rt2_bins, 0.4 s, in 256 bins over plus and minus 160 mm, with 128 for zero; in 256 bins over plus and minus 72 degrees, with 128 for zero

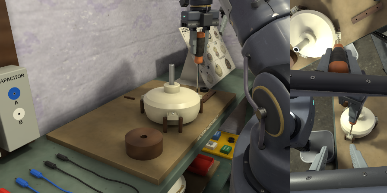R 330 -342 277, 1 70 -71, 100 0 1, 46. L 388 -213 234, 0 0 -100, -57 -82 0, 29. Base. Camera 60 577 405, 53 -77 -37, -83 -56 -3

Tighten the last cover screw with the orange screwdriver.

0 128 128 128 128 128 128 147 129 131 128 128 128 213 254 128 128 128
